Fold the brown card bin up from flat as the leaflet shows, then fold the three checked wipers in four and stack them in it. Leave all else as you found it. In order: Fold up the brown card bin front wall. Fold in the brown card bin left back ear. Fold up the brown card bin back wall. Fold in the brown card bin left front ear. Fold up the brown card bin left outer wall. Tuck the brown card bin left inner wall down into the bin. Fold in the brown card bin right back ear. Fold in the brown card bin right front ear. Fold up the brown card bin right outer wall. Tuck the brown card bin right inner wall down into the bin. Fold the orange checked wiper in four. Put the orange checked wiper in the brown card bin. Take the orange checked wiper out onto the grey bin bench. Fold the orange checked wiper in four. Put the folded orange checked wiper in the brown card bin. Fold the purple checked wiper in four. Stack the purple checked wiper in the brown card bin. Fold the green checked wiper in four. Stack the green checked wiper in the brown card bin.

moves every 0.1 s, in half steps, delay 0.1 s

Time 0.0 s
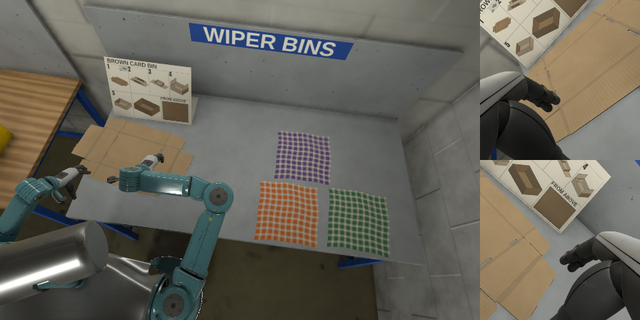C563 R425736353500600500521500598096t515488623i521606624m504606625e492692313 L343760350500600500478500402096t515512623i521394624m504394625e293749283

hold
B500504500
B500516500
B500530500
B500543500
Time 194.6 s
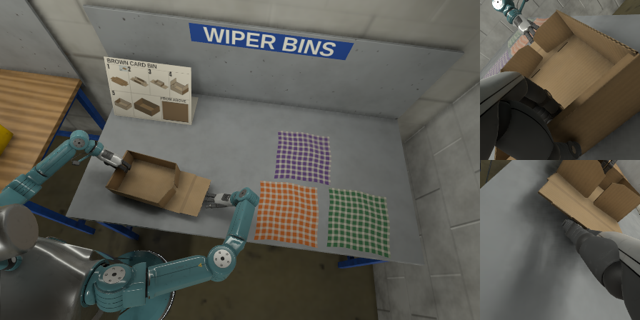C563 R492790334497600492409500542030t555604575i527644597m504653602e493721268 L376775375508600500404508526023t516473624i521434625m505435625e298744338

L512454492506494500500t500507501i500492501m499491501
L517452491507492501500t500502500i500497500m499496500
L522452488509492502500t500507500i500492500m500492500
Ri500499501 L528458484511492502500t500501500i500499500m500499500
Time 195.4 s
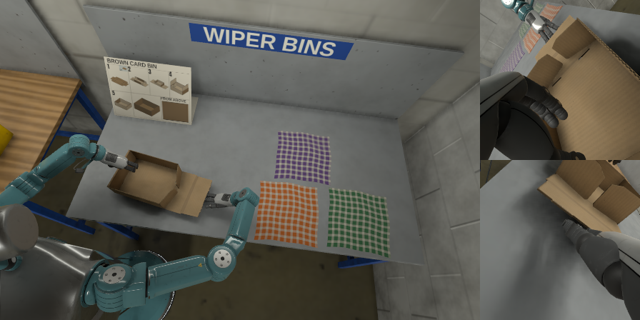C563 R492790334497600492409500542029t555604575i527643597m504653602e493721268 L389765369505598517401502515046t515484624i521423626m504423625e303744339

L523556486510494498500
Ri500500501 L512568492507496498500
Ri500501500 L506562497
L501546499503500500500
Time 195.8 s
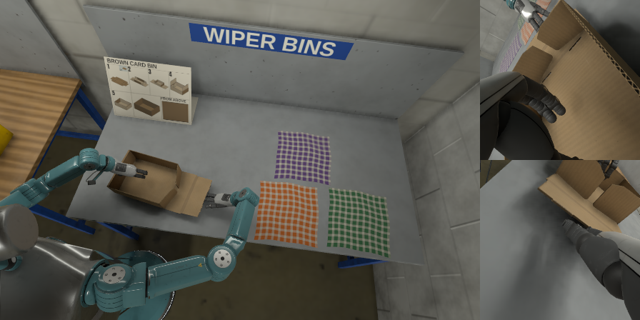C563 R492790334497600492409500542029t555604575i527643597m504653602e493721268 L393778367505597523401502511061t515491625i521415626m504415625e304750334

L499534499
Ri500501498 L499528499
L500518500
Ri500501499 L500510500
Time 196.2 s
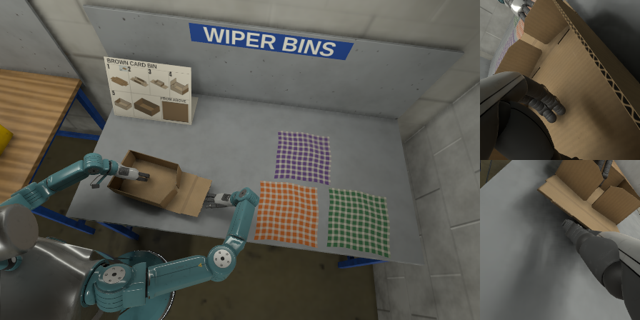C563 R492790334497600492409500542030t555604575i527644596m504653602e493721268 L393784367505597524401502512061t515491625i521415626m504415625e303752332

Ri500499500
Ri500499501 Li500499500
Ri500500499
Ri500501500
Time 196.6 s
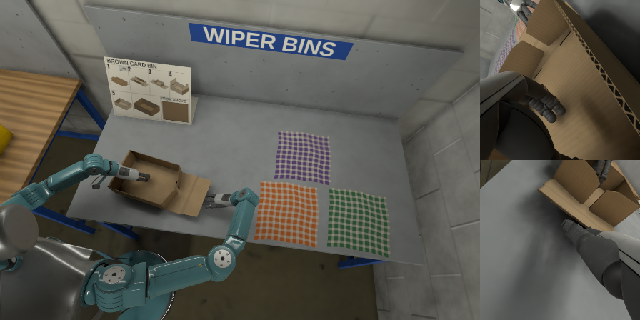C563 R493790333497600492409500542029t555604575i527643597m504653602e493721268 L393784367505597524401503512062t515492624i521415626m504415625e303752332

hold
L501506501
Ri500500499 L501508501
Ri500501498 L500508503i501499500
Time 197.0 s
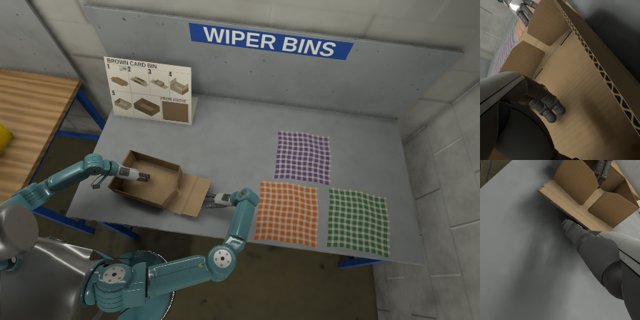C563 R492790333497600492409500542029t555604575i527644597m504653602e493721268 L393785367505597524401503512062t515492624i521415626m504415625e303752332

L500510503
Ri500501498 L500510503
Rm500501499 L500512503
hold
hold
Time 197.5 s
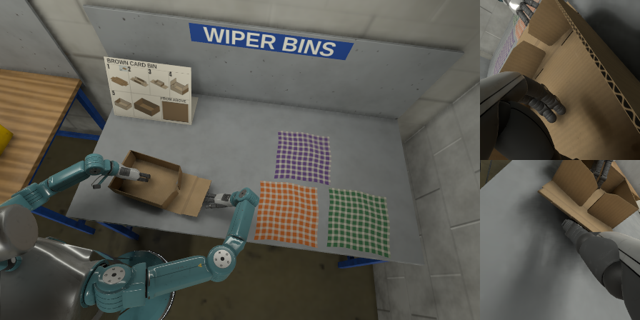C563 R492790333497600492409500542028t555604575i526641600m504654602e493721268 L393785367505597524401502511063t515493624i522415625m504415625e304752332

R501500501m500501498 Lt500498500
Li500498499
hold
Rm501501499
Lt500497500i499500500
L497512503500500503500i499500501
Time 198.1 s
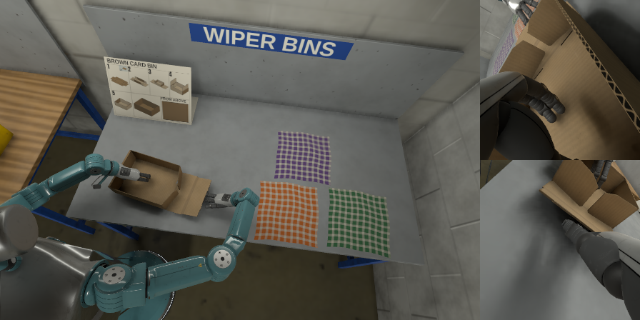C563 R493790333497600492409500542028t555604575i526641600m504654601e493721268 L393785367504597524401502511064t515493624i522414624m504415625e304752332

L499512501500498506500i499501501
L500512503500498506500i500501501
L499514504500498508500t500501500
hold
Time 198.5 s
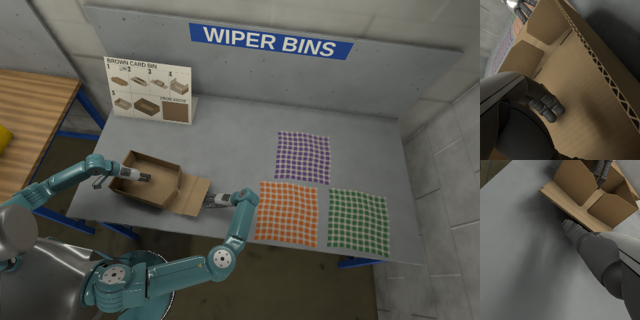C563 R493790333497600492409500542028t555604575i526641600m505654601e493721268 L393785367502597524401500511061t515491624i521415625m504415625e305751333

hold
Rm500499500
hold
Li500499501
Rm500499501
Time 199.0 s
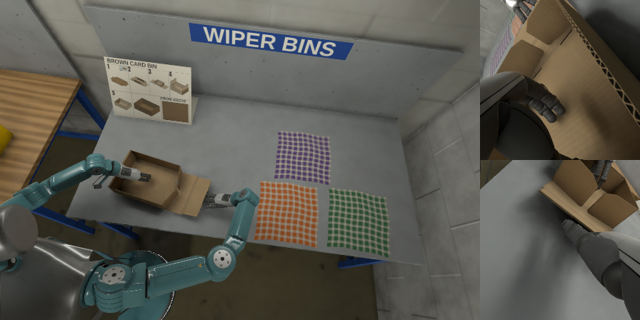C563 R493790333497600493409500542027t555604575i526641600m505652603e493721268 L394784367502597524401499511062t515492624i521415625m504415625e305751333

Rm500500501
hold
hold
Rm500502498
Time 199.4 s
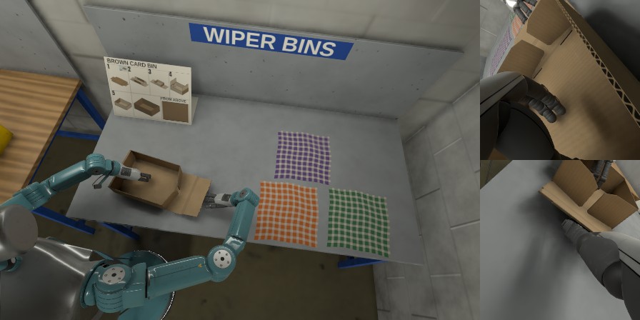C563 R493790333497600493409500542027t555604575i526641600m504652604e493721268 L393784367502597524401499511062t515492624i521415626m504415625e305751333

Rm500503497
R500494497m500503497 Li500498500
R497486492 L496514504
R494478489500498500500m500501498 L496514504502498507500
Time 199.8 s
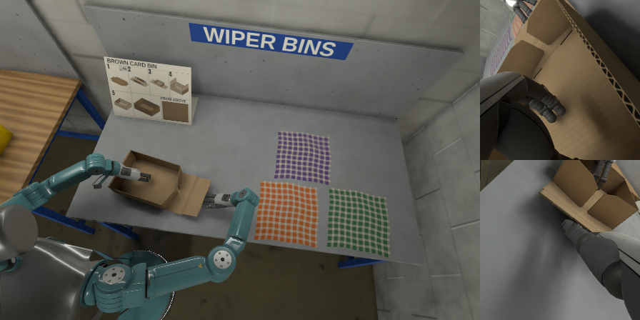C563 R492789332497600492409500542029t555604575i526641600m504654602e494720267 L393784367502597524401499511062t515492624i521415626m504415625e305751333

R492470490 Li501498500
R490464496503500500500m501501498
R486462504
R483464507
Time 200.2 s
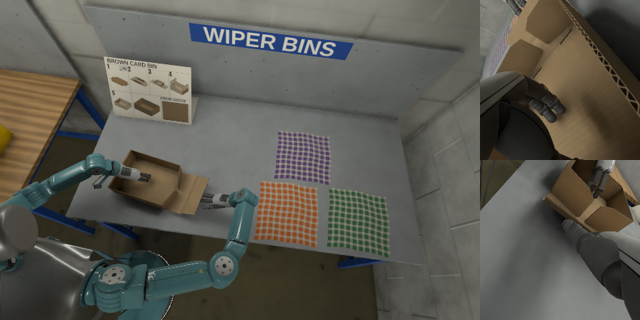C563 R490781331498600494409501542028t555604575i526641600m504653602e496716262 L393784367501597524401499510062t515492624i522414625m504415625e305751333

R481466507 Li500499500
R476468508
R471470511
R467478513m501502498
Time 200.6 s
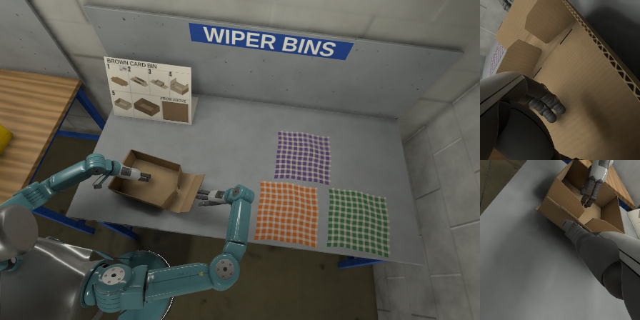C563 R485775333498600493409501542027t555604575i526641600m504651604e496714261 L393784367501597524401499510062t515492624i522414625m504415625e305751333

R464488513
R463498515 Li499499501
R460504515499498501500m502504495
R461510513m501504495e498502511
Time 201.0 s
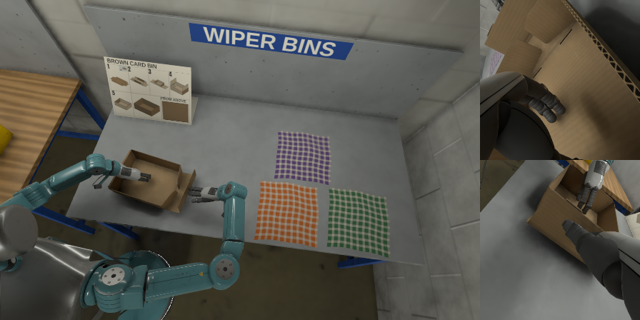C563 R477773335497600493409500542028t555604575i526641600m504652603e496714262 L393784367501597524401499510062t515492624i521415626m504415625e305751333

R461516513
R464518513 Li500498500
R464520513
R464518513
